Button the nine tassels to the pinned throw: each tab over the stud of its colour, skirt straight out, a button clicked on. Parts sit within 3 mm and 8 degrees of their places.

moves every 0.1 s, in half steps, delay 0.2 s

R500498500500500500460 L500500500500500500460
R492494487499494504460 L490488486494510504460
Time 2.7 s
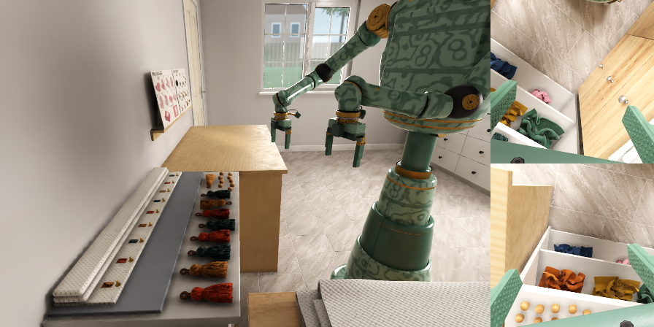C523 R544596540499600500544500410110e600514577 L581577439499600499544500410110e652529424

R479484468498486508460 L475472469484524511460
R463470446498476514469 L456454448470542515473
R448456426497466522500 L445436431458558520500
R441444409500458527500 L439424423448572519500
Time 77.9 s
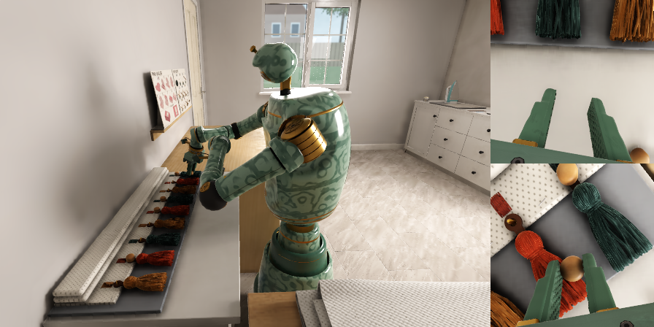C523 R426631532468594510527499596023e488590583 L464631494471595505516500599034e478597422

R453502476498462502500 L573510587502508506500e527504585
R476502489498480502500 L555516566502506504500e529510563
R492500496 L538520546502504502500
L521514523
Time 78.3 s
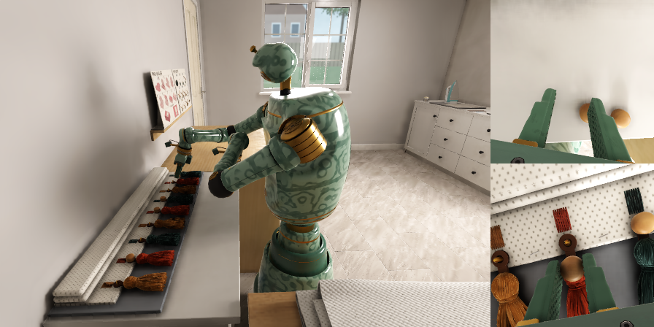C523 R415631527466594499497500600023e484592578 L479633512467594507521501598034e483598440

L508504506
hold
hold
R488502502 L500514500
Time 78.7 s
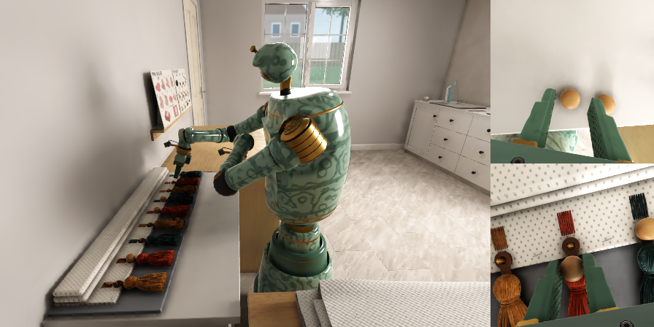C523 R415631527466594499497500600023e484592578 L481635515467594507522500598034e485599442

R476506501 L500528500
R474510499 L500534500
R480512499 L500530500
R490512500 L502522500
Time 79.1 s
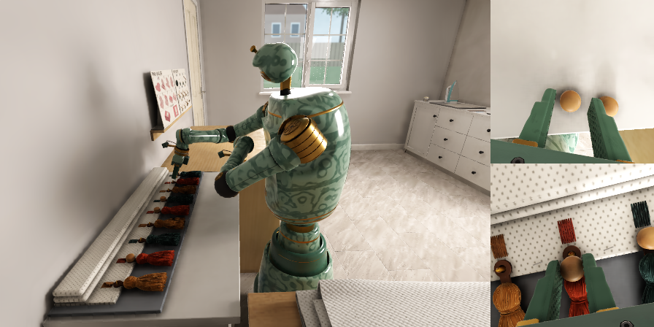C523 R411633527466594499497500600023e483592576 L481640516467594507522500598034e487601441

R498514500 L502516500
R500514500 L500510500
R502512500 L500504500500500500466
R502508500
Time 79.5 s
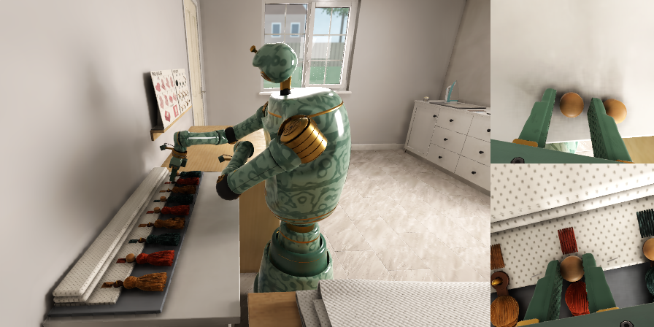C523 R410636527466594499497500600023e483593575 L481644516467594508522500598034e488602441

R500506500502500500510
R500502500502498500509
R500496500 L502496500
R502486500 L502482500
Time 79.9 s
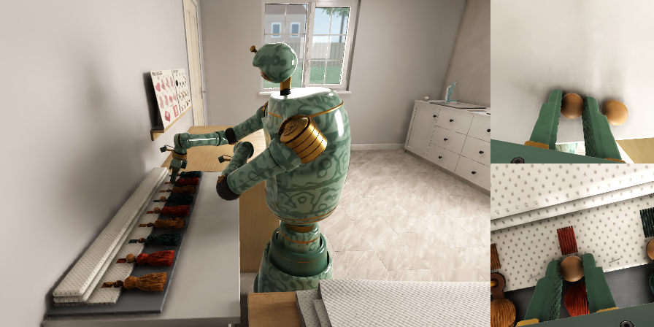C523 R410637527466594499496500600032e483594574 L481644516467594507522500598023e488602441

R500478500 L500466498
R500478500500502500500 L498454494
R500484500500502500468 L493448486
R498490500500500500500 L483454463500498500500e477484473
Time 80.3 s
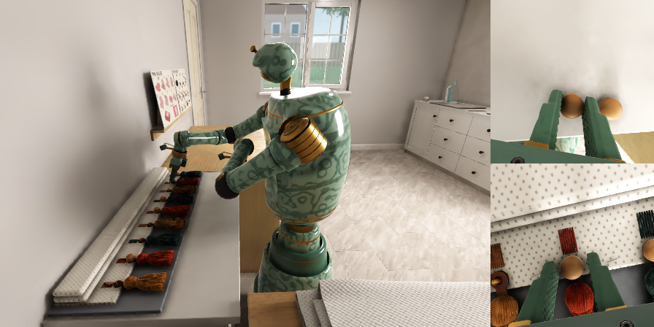C523 R410634527466594499496500600032e482592575 L481638515467594508522500598023e486600441

R496494498500498500500 L473466437500496500500e472490447
R498498498 L464482412498494500500e471496421
R498502498500500500500 L456494398498494500500e478500403
R498510500 L452500392498494500500e488504391
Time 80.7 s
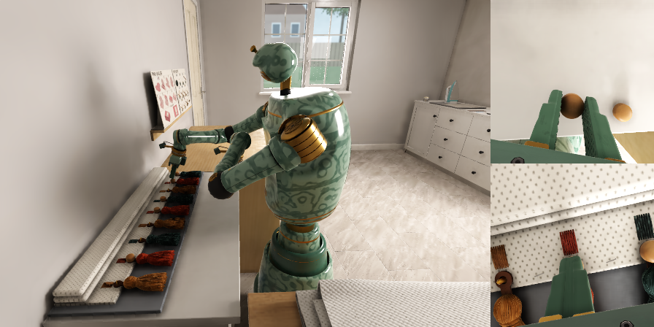C523 R409632527466594499496500600000e482592575 L477630505466594508521499598023e482598435

R498516500 L453502388498494500500e499504388
R500516500 L453502388498494500500e506504390
R498520500 L450502390500494500500
R498524500 L450504390500494500500
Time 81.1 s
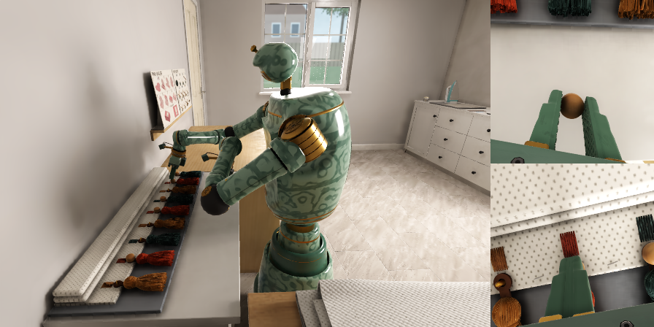C523 R409634527465594499496500600000e482592574 L467630482466594506517500599023e479598413

R498526500 L450502390498494500500
L450502392498494500500e538494405
R498522500 L448502392500494500500e544494412
R500508500 L448502390500494500500e545488416
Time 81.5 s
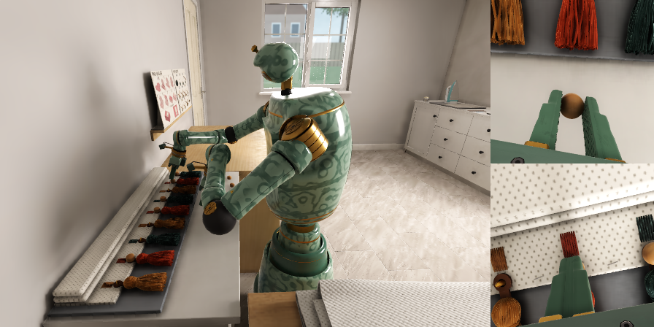C523 R409634527465594499496500600000e482592574 L456630455466594504512500599023e486598384

R506494500500504498500 L448502390498492500500e545482424
R524484507500514500500 L452500392498494500500e545478434
R545480516500528502534 L454498390500494500500e545476438
R575488527500546500500 L454498390500494500500
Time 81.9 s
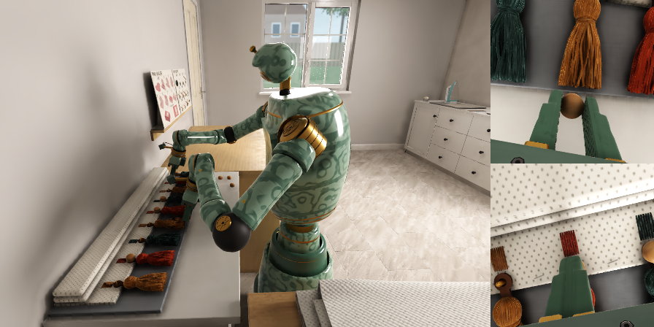C523 R409633527466594500499500600000e482592574 L446630435466594503508500600023e494596371

R595496536500560498500 L452500390500494502500
R608500542500570498500 L454500392500494502500
R616500545500574500500 L454500392500494500500
R620500545502576498500 L454498392498494500500
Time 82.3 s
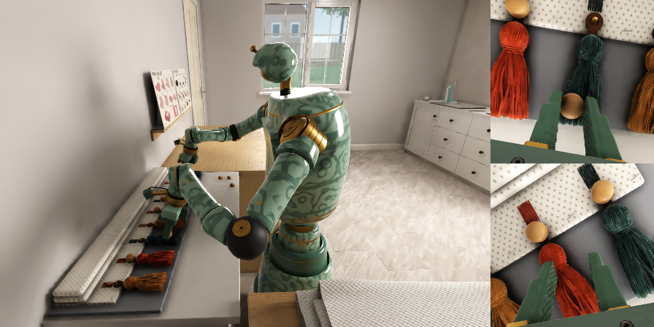C523 R426631533468594512534500594034e487591582 L436630410466594502503500600023e503591359

R620500545502578498500 L454498392498494502500
R614504543500574498500 L456498398500494502500
R606512540500568498500 L460500406500494502500
R583518533502554498500 L469502427
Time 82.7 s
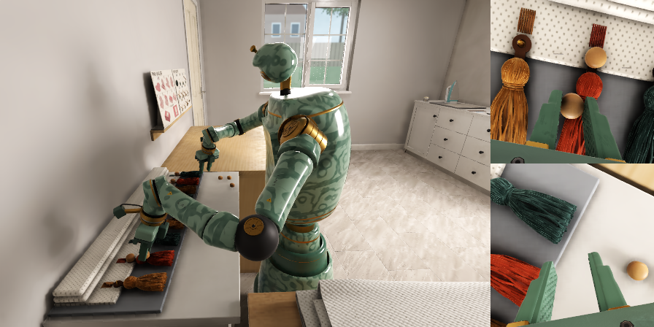C523 R454631544480594528583501556034e495583594 L425630384466594500499500600023e508585352

R557522522502538498500 L478502451498498500500
R532514511500520496500 L489502476
R512506504 L496500494500498500500
L500500500
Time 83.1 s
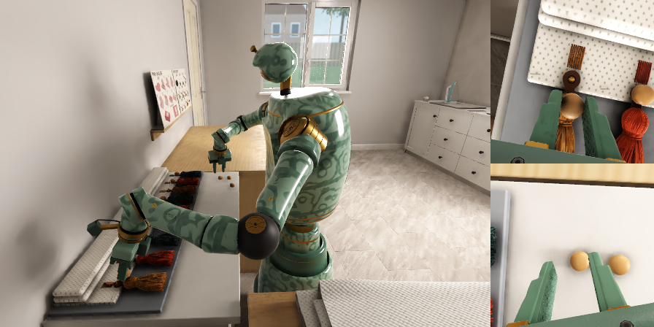C523 R467635549489594533596500530034e499581598 L419631372466594499497500600023e507584352

R502500500
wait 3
L502500502
hold
hold
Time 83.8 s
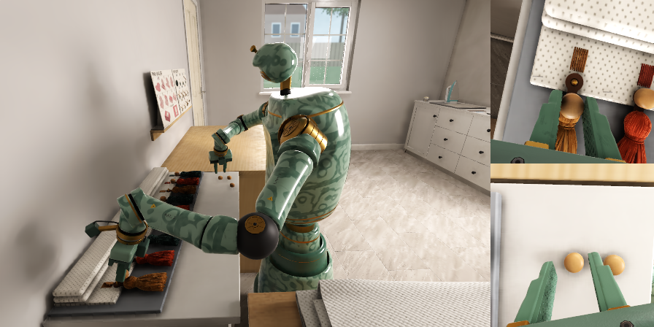C523 R467635549490594533596500529034e499581598 L419631372466594499496500600023e507584352

L500498500
hold
R500506500 L492500500
R500522500 L480504499
R500530500 L474506501
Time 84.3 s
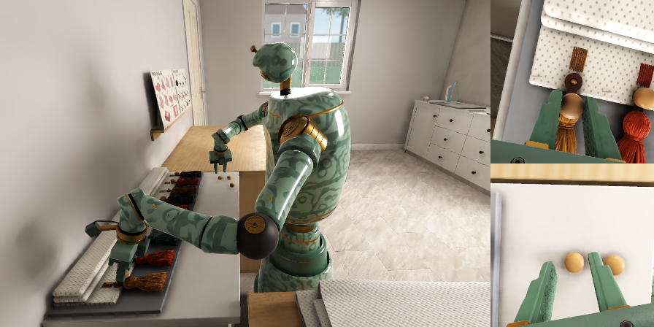C523 R467635549490594533596500529034e499581598 L419631373466594499496500600023e507584352

R500532500 L476510501
R502526500 L484512499
R502520500 L492514500
R502512500 L498514500
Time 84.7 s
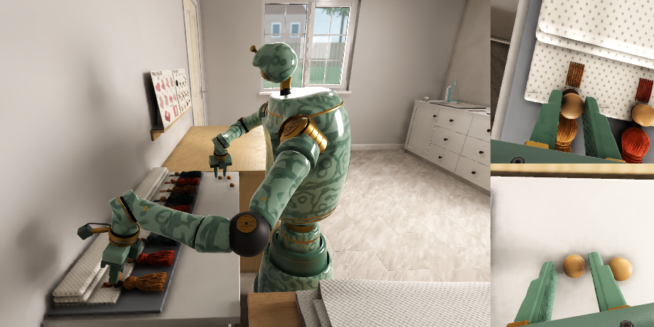C523 R467642549490594533596499529034e501585597 L414633372466594499496500600023e503586356

R500506500 L502514500
R500502500500500500466 L502510500
L502508500
L500506500500500500510
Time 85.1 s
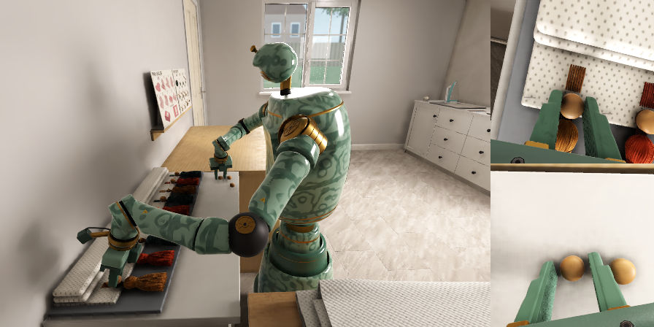C523 R467644549490594533596500529023e501586597 L414636372466594499496500600023e503587357

R502498500 L500500500500500500509
R502490500 L500492500
R500476500 L500482500
R498460498 L500478500
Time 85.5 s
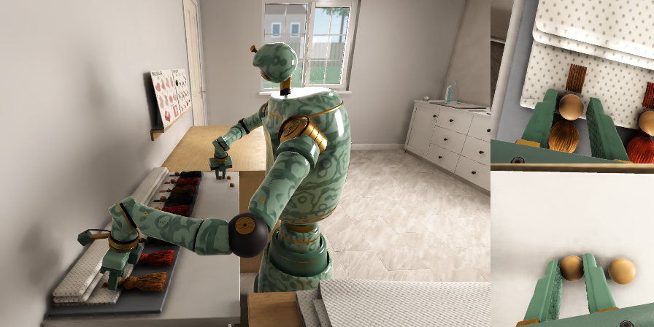C523 R467643549490594533596500529023e501585597 L413636372466594499496500600032e503587357

R496448496500496500500 L500480500
R485450487500488500500e482486495 L500486500500500502468
R469460475500478500500 L498492500
R454476460500468500500
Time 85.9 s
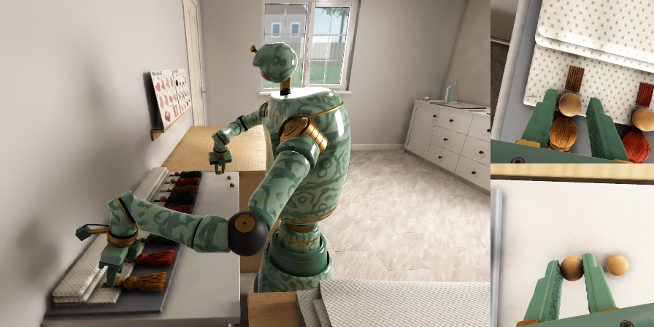C523 R466634547489594532594500533023e498581597 L413632372466594499496500600002e503585356

R442490450500458500500 L498502500
R436496445500452500500 L498506500
R434498443500450502500 L498512500
R432500441498450502500 L498516500
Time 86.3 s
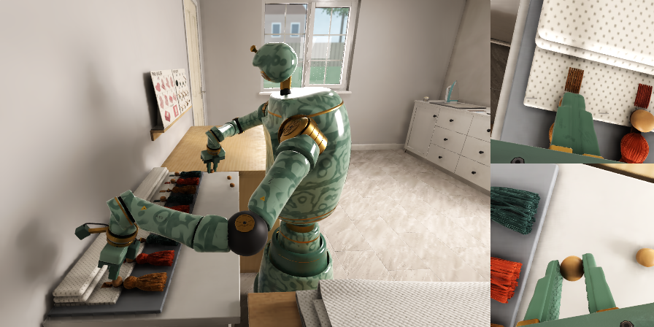C523 R456631539482594529583499555023e492583592 L413632372465594499496500600000e502585356

R434500441498450502500 L498518500
R432500443498450502500e484540451 L498520500500500498500
R430502443500450502500e484538449 L498524500
R430502441500450502500e482530449
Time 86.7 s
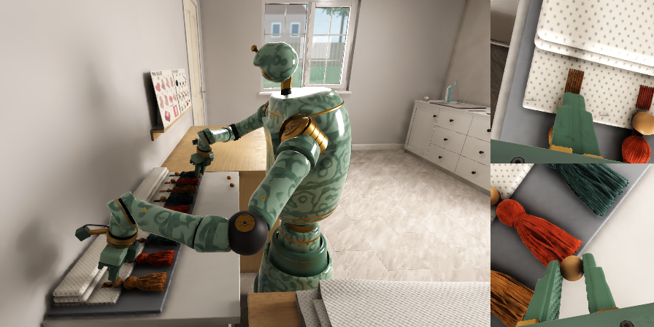C523 R440630525472594518554500584023e486592579 L412633372465594499496500600000e502586357

R430500439500450502500 L498522500
R430502441498450502500 L500514500
R434500447498454502500 L502498500
R446500456500462502500 L508484488
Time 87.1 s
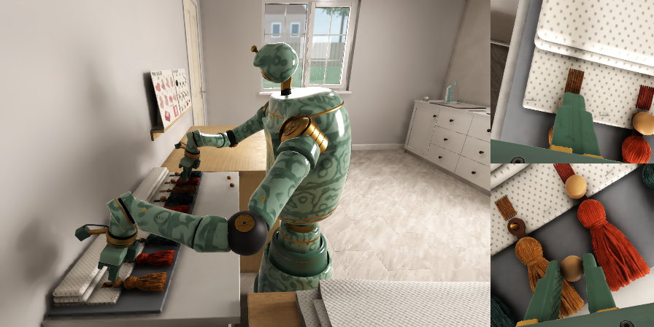C523 R425631513467594507519500598023e481597568 L413633372465594498496500600000e502586357

R459500466500470502500 L515474465
R479500481498482502500 L522472449500500500540
R492500492498492502500 L522476445500500500540
L516482459500500500534
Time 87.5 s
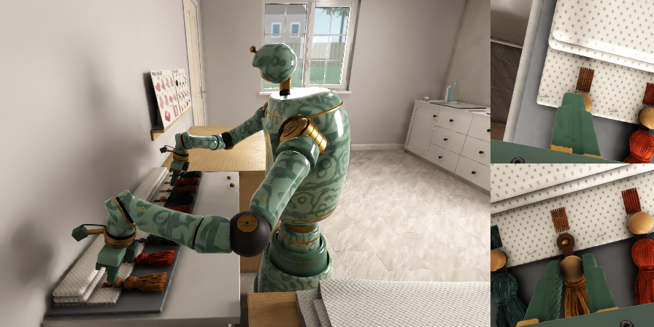C523 R417631506466594500498500600023e478597562 L415630367466594498496500600000e503584354

L507490480
R500500502
hold
hold
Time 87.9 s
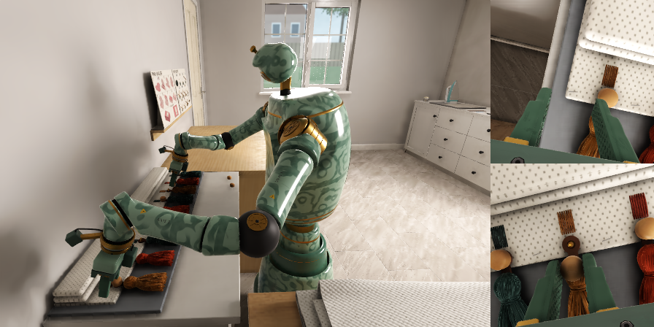C523 R416631505466594499496500600023e478597562 L417627360466594499496500600043e507581351

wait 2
R488502500 L507500516500504500500
R476506499 L517500537500508500491
R474510499 L526502557500514500500
R480512499 L531504573500518500500
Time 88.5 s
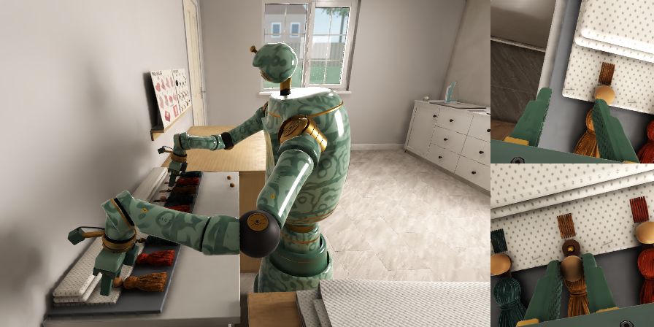C523 R413632505466594499496500600023e477596560 L419627364466594499499500600036e508582350

R490514502 L535504585500520500500
R498514502 L536504592502520500500
R500514500 L538504596502520500500
R502512500 L538502594502522500500
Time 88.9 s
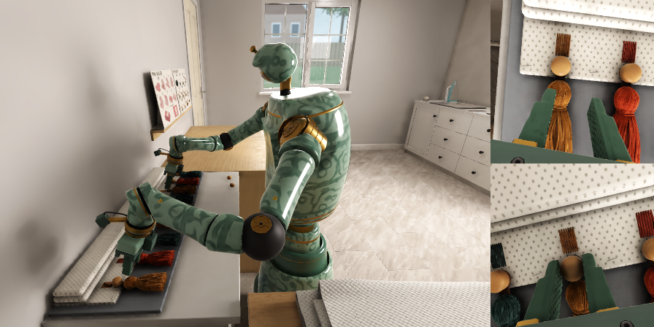C523 R410635505466594499496500600023e477597559 L426628382466594504513501599034e510583350

R502508500 L538504592500522498500e491522516
R500506500500500500510 L538504592500520498500
R500502500500500500509 L536504594500520500500
R502496500 L536502592502522500500
